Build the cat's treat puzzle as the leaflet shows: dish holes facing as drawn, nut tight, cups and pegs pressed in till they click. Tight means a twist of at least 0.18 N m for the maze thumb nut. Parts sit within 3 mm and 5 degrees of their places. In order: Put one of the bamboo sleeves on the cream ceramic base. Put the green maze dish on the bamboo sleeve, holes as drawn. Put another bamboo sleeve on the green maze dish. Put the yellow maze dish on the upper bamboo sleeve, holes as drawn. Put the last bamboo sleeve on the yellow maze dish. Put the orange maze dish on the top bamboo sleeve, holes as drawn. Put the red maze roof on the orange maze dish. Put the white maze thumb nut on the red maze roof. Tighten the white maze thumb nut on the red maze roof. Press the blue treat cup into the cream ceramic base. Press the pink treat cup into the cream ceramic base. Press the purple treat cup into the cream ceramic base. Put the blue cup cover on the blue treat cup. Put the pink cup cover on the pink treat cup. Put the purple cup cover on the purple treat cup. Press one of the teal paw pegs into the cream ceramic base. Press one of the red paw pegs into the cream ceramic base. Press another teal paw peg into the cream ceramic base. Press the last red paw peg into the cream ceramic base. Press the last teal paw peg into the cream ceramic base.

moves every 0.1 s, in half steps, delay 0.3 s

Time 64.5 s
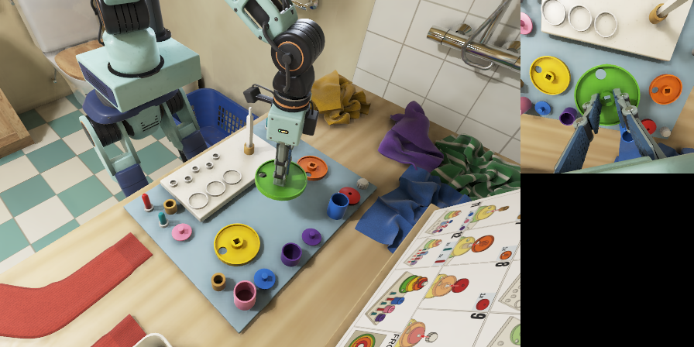C547 R515625368501600499522501597025e449510406

R461452585501438501500
R461462588501440501500
R461474591501440501500
R461486591501442501500
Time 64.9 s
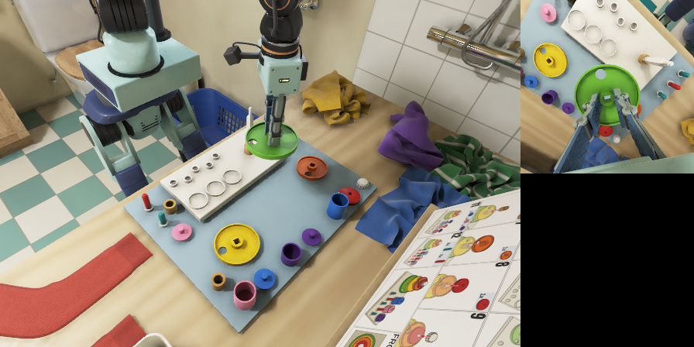C547 R509609383501600499476501597025e438500418

R471504570501458501500
R482518544503476500500
R492514520503488500500
hold
